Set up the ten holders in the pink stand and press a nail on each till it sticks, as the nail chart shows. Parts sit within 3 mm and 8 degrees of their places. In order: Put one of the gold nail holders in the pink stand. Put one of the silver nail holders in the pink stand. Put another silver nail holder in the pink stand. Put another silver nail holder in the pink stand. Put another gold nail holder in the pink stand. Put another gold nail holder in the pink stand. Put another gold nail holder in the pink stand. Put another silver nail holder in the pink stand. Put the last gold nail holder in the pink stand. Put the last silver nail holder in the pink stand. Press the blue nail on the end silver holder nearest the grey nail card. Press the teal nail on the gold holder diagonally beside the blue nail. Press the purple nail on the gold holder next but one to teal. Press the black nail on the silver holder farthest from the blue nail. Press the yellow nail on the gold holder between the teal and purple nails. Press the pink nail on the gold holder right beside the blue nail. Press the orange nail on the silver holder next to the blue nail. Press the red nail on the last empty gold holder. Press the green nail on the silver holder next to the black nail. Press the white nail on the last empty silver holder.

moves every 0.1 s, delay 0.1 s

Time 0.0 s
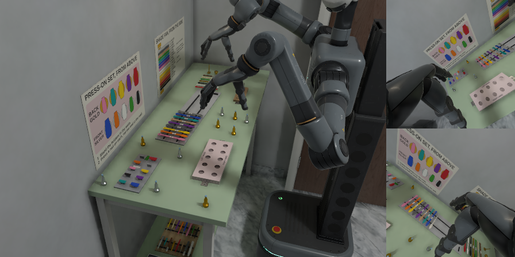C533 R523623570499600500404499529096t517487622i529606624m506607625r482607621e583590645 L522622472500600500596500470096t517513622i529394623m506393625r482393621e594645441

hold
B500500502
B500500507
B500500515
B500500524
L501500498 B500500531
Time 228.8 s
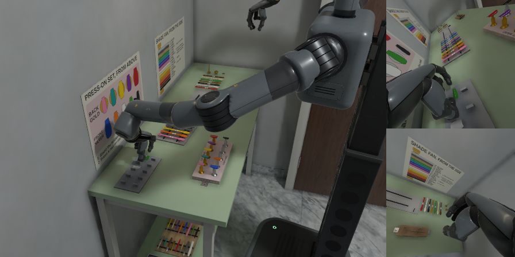C533 R571612643500600500424500565022t517528624i525566625m506566624r487540566e675555605 L451695504500600500482500402017t517477607i526430609m506456575r487460566e513611441

L500508500t500497499i500503499m500500498r500500498
L500507500t500501500i500501500m500500501r500500501
Lt500500501m500500501r500500501
Li500499501m500500501
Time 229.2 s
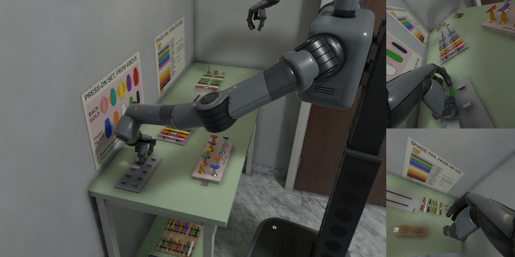C533 R571612643500600500424500565022t517528624i525566625m506566624r487540566e675555605 L451699504500600500482500402014t518475607i526433608m506456574r487460566e514613443

hold
Li500499500
L500501500t499501500
hold
Lt500497500i500503500
L500499500t500495500i500505500
hold
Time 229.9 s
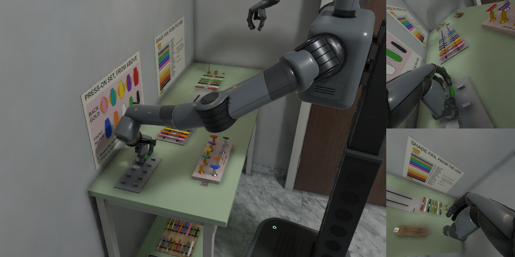C533 R571612643500600500424500565022t517528624i525566625m506566624r487540566e675555605 L451699504500600500482500402015t517475608i526432609m506456575r487460567e514613443

L500499500i500505500
Lt500501499i500501499m500500499r500500499
Li500500499m500500498r500500498
Lt500499499i500501499m500500497r500500497
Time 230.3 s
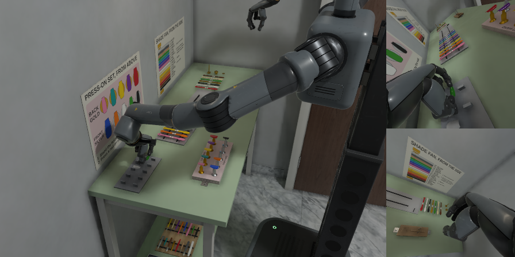C533 R571612643500600500424500565022t517528624i525566625m506566624r487540566e675555605 L451699504500600500482500402010t517473608i525436609m506456575r487460567e514613443

hold
Lm500500498
hold
hold
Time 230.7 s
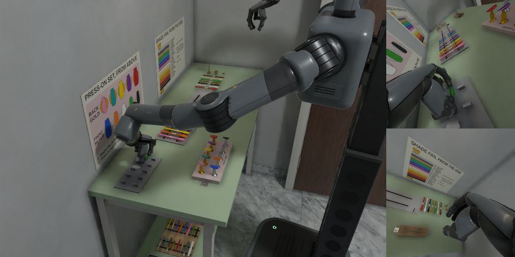C533 R571612643500600500424500565022t517528624i525566625m506566624r487540566e675555605 L451699504500600500482500402010t517472607i526436608m506456572r487460564e514613443

L500498500e498496500
L500496500
L500493500
L501491500
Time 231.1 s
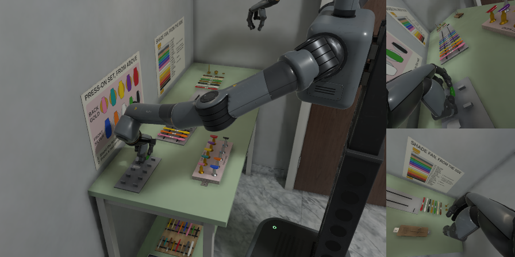C533 R571612643500600500424500565022t517528624i525566625m506566624r487540566e675554605 L451698504500600500482500402010t517472607i526436608m506456571r487460564e513612443

L500489500
L500489499
L500493500
hold
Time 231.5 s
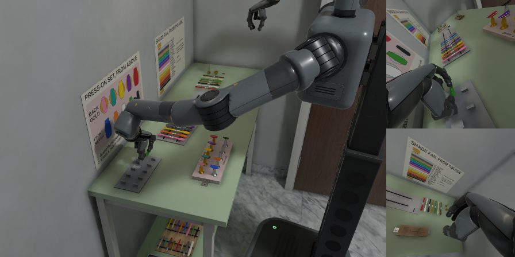C533 R571612643500600500424500565022t517528624i525566625m506566624r487540566e675554605 L451694504500600500482500402010t517472607i526436608m506456571r487460564e513610440

hold
hold
L500489500500495500500
L500479500500488500500
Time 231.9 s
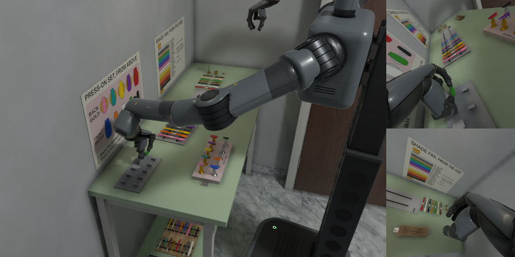C533 R571612643500600500424500565022t517528624i525566625m506566624r487540566e675554605 L451693504500600500483500401010t517472607i526436608m506456571r487460564e513609440

L503474501500485500500
L508474503500483500500e504476474
L516479508500481500500
L525486513500480500500
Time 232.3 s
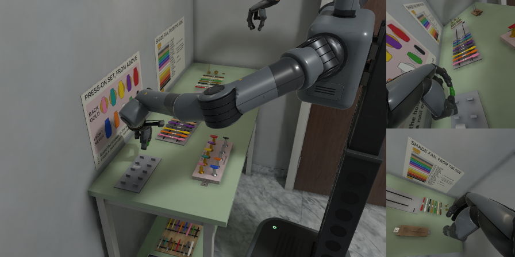C533 R571612643500600500424500565022t517528624i525566625m506566624r487540566e675554605 L453682505499600499507499400010t517472607i526436608m506456571r487460564e514601429

L531493516500480500500
L534496517501479499500e510500484
L537499516501478499500
L538500513501477500500
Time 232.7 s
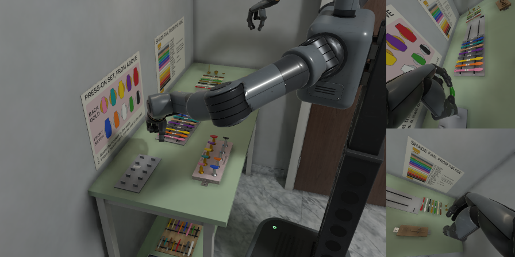C533 R571612643500600500424500565022t517528624i525566625m506566624r487540566e675555605 L467679512500600499537499407010t517472607i526436608m506456571r487460564e518595421

L539500510501477500500
L540500506500476500500
L539500502500476501500
L540500499500476501500
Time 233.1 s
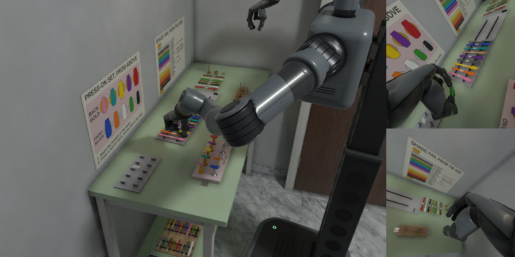C533 R571612643500600500424500565022t517528624i525566625m506566624r487540566e675554605 L485679516500600500567500426010t517472607i526436608m506456571r487460564e525604414

L540500497500475500500
L539500495499475500500
L539501492499476500500e513525503
L540502491499476500500e513526505
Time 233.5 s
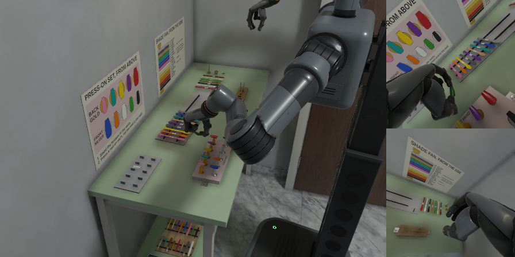C533 R571612643500600500424500565022t517528624i525566625m506566624r487540566e675554605 L503678514500600501589501454010t517472607i526436608m506456571r487460564e532615413

L539502491499476499500e514529509
L537503491499477499500e516530511
L532504491498484500500e515524509
L525506493498492500500e511515505
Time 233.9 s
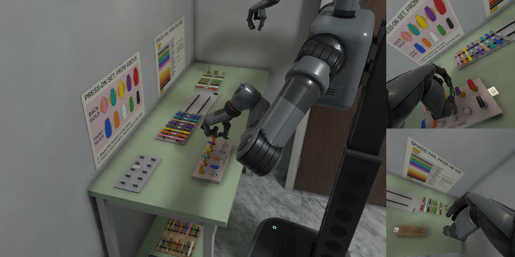C533 R571612643500600500424500565022t517528624i525566625m506566624r487540566e675555605 L520679511500600502599500486010t517472607i526436608m506456571r487460564e539627415

L516510495e508508502
L508514498499499499500e505505501
L503512499
hold
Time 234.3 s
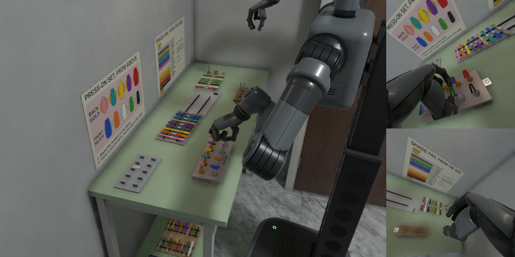C533 R571612643500600500424500565022t517528624i525566625m506566624r487540566e675555605 L526683509500600500600500491010t517472607i526436608m506456571r487460564e542631416

hold
hold
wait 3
L500504500502499500500
L501508499504499499500
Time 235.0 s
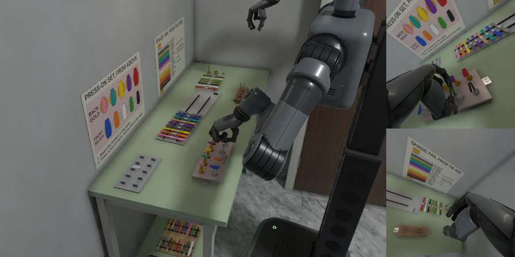C533 R571612643500600500424500565022t517528624i525566625m506566624r487540566e675555605 L526684509500600501600500491010t517472607i526436608m506456571r487460564e543631416

L501509499503499499500
L500507500
L500505501
L500504500
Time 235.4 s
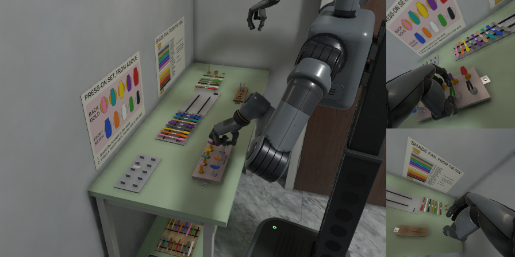C533 R571612643500600500424500565022t517528624i525566625m506566624r487540566e675555605 L526687509501600504600499492010t517472607i526436608m506456571r487460564e544631415

L500503500
hold
L500500499
L500498500
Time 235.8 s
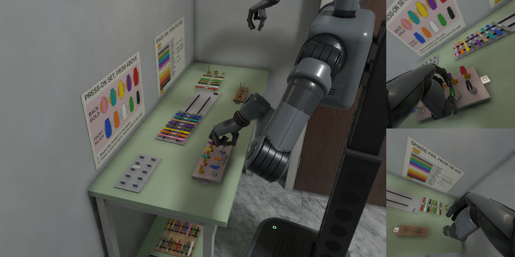C533 R571612643500600500424500565022t517528624i525566625m506566624r487540566e675555605 L526688509501600504600499492010t517472607i526436608m506456571r487460564e544632415

L500496500
L500495500
hold
hold
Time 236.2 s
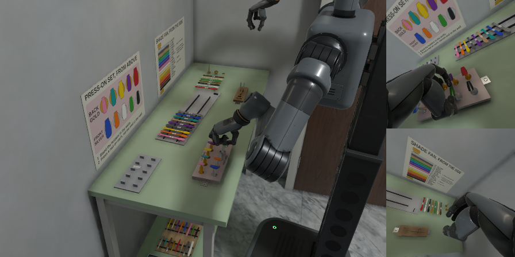C533 R571612643500600500424500565022t517528624i525566625m506566624r487540566e675555605 L526687509501600504600499492010t517472607i526436608m506456571r487460564e544631415

L500499500
hold
hold
hold
L500502500
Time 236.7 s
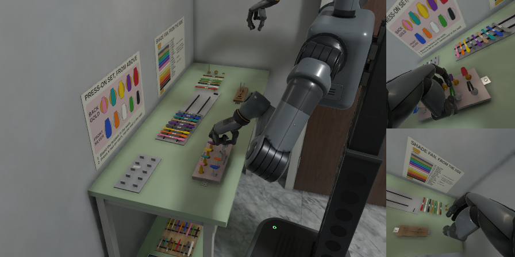C533 R571612643500600500424500565022t517528624i525566625m506566624r487540566e675555605 L526686509501600504600499492010t517472607i526436608m506456571r487460564e544631415

L500505500
hold
hold
hold
